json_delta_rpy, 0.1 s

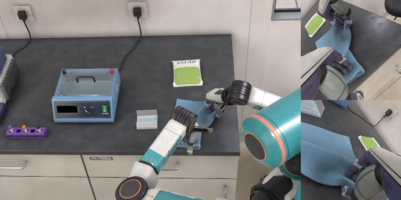R 561 -219 16, 5 -1 -100, 100 -8 5, 18, tips 15 30 122, 21 63 123, 4 62 122, -13 58 120, -28 61 108. L 497 -37 27, -15 18 -97, -60 76 24, 50, tips 15 -15 122, 21 -81 122, 4 -80 123, -12 -80 120, -28 -83 106. Camera -270 671 1392, 56 -40 -73, -65 -75 -9

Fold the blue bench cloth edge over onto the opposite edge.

{"right": {"position": {"x": 0.9, "y": 0.2, "z": 0.0}, "grip": 0.12, "thumb": {"thumb_x": 0.0, "thumb_y": 1.1, "thumb_z": 0.0}, "index": {"index_x": 0.0, "index_y": -1.0, "index_z": -0.5}, "middle": {"middle_x": 0.0, "middle_y": -1.4, "middle_z": -0.1}, "ring": {"ring_x": 0.0, "ring_y": -1.5, "ring_z": 0.0}, "little": {"little_x": -0.1, "little_y": -1.4, "little_z": 0.0}}, "left": {"position": {"x": -0.8, "y": 0.5, "z": 0.1}, "grip": 0.55}}
